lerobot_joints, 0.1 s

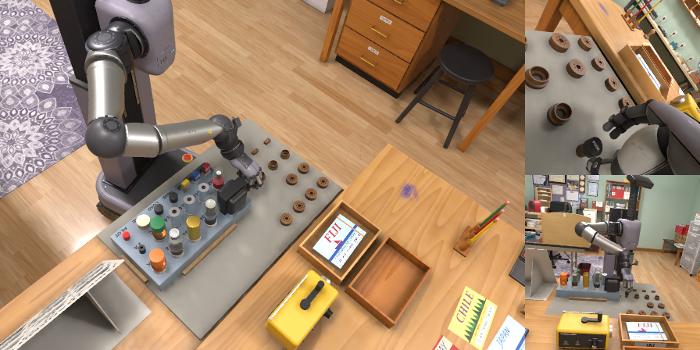R joints 98 59 61 121 -138 -61 85, 485 -153 65, 0 0 -100, 100 -9 0, 34, tips 13 16 105, 20 62 106, 5 63 105, -8 34 55. Torso joints 684. Base. Camera 723 -790 1089, -17 54 -82, 89 44 11
{"j1.pos": 98.4, "j2.pos": 58.7, "j3.pos": 61.3, "j4.pos": 121.3, "j5.pos": -137.8, "j6.pos": -60.6, "j7.pos": 85.5, "grip.pos": 43, "thumb_x.pos": 12.8, "thumb_y.pos": 15.6, "thumb_z.pos": 104.7, "index_x.pos": 20.0, "index_y.pos": 62.4, "index_z.pos": 105.7, "middle_x.pos": 5.1, "middle_y.pos": 62.9, "middle_z.pos": 105.5, "ring_x.pos": -8.3, "ring_y.pos": 34.1, "ring_z.pos": 55.0, "t1.pos": 684.4, "forward.pos": 0.0, "left.pos": 0.0, "turn_left.pos": 0.0}

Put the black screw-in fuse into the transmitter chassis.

{"j1.pos": 96.3, "j2.pos": 57.8, "j3.pos": 60.3, "j4.pos": 120.1, "j5.pos": -140.6, "j6.pos": -59.4, "j7.pos": 87.4, "grip.pos": 34, "thumb_x.pos": 12.8, "thumb_y.pos": 19.6, "thumb_z.pos": 104.7, "index_x.pos": 20.0, "index_y.pos": 58.4, "index_z.pos": 105.7, "middle_x.pos": 5.2, "middle_y.pos": 59.9, "middle_z.pos": 105.5, "ring_x.pos": -8.3, "ring_y.pos": 34.1, "ring_z.pos": 55.1, "t1.pos": 684.4, "forward.pos": 0.0, "left.pos": -0.1, "turn_left.pos": 0.0}
